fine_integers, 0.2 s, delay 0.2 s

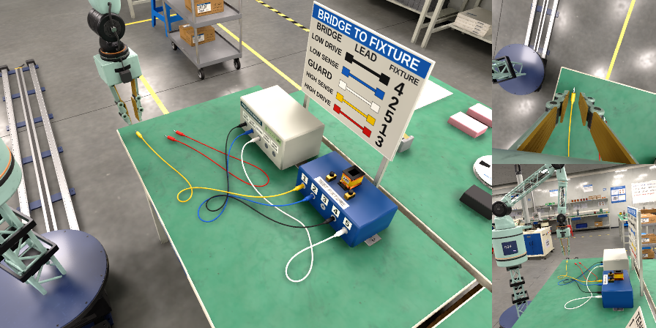R 225 490 85, 0 0 -100, 41 91 0, 28. Base. Camera 1057 -214 841, -32 63 -71, 89 46 1
22460,49023,8506,6625,30672,-34,2766,0,0,0

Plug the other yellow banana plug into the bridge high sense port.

23199,48704,7304,6632,30720,-18,2766,0,8,6
